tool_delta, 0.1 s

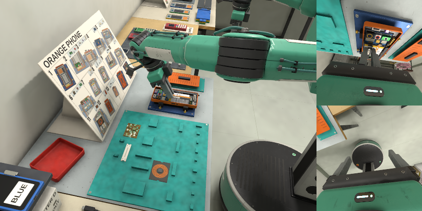R 354 447 1028, 0 100 0, 34 0 94, 110. L 74 549 728, 49 87 -9, 19 -1 98, 11. Base. Camera 1406, 4 64 77, 100 -6 0

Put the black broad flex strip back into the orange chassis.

R500500500 L502500504500500500489 B500500500
